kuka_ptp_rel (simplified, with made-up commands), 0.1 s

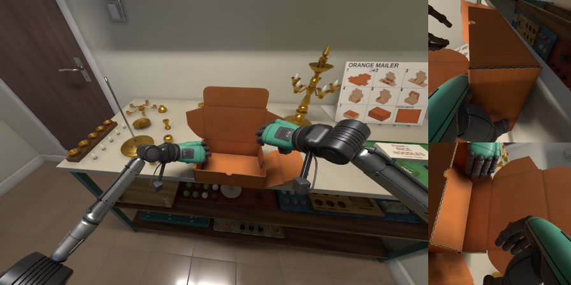R joints 43 49 -36 128 39 -65 -14, 520 -129 958, 56 -20 -80, 47 87 11, 48, tips 15 15 124, 21 77 125, 4 77 126, -13 78 122, -28 81 109. L joints 22 31 -19 108 61 -54 -85, 555 114 849, 72 -9 -69, 4 100 -9, 4, tips 14 -37 124, 21 -55 125, 4 -57 125, -12 -58 122, -28 -59 110. Torso joints 229. Base. Head 7 33. Camera 150 10 1287, 74 10 -66, 11 -99 -2

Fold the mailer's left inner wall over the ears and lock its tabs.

R: PTP_REL {A1 1.04, A2 0.47, A3 1.41, A4 -2.49, A5 3.92, A6 0.75, A7 -1.79}
R: GRIP(47.3)
L: PTP_REL {A1 0.04, A2 -0.01, A3 0.00, A4 -0.09, A5 0.05, A6 0.00, A7 -0.05}
L: GRIP(0.0)
